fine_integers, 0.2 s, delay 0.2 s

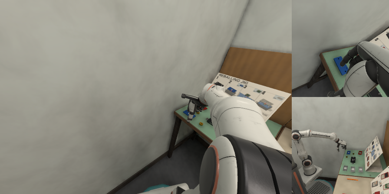R 493 -248 88, 3 8 -100, 87 -49 -1, 59, tips 22 11 177, 22 120 178, 9 62 105, -14 57 94, -30 55 85. Base. Camera 28 140 589, 82 -14 -56, -17 -99 0
49318,-24834,8784,-26703,-15519,-1085,5908,2173,1073,17658,2175,12034,17819,872,6188,10545,-1442,5684,9363,-3037,5512,8522,0,0,0

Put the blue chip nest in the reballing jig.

52684,-28225,6524,-29271,-10354,-1931,3497,2225,2762,16318,2231,10387,16119,874,6188,10534,-1458,5706,9347,-2991,5510,8522,4,5,0
